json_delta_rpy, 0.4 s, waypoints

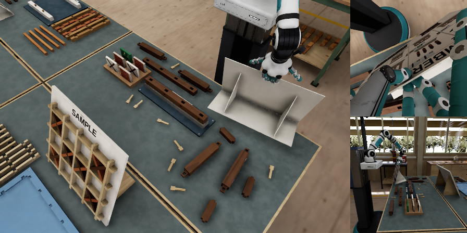R 390 373 315, -34 -6 -94, 92 18 -34, 0, tips 0 -7 145, 101 -33 140, 6 6 146, -6 7 147, -100 -33 140. Base. Camera 1174 564 1007, -43 -41 -81, -68 73 -1

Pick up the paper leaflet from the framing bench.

{"arm": {"position": {"x": -12.9, "y": 9.0, "z": 6.3}, "rotation": {"roll": 0.0, "pitch": -0.1, "yaw": 14.6}, "grip": 0.05, "thumb": {"thumb_x": 0.0, "thumb_y": 18.3, "thumb_z": -13.0}, "index": {"index_x": -0.2, "index_y": 0.2, "index_z": 0.4}, "middle": {"middle_x": -11.9, "middle_y": -15.7, "middle_z": -12.8}, "ring": {"ring_x": 13.2, "ring_y": -16.8, "ring_z": -14.9}, "little": {"little_x": 0.2, "little_y": 0.2, "little_z": 0.4}}, "base": {"forward": 0.1, "left": 0.0, "turn_left": 0.0}}
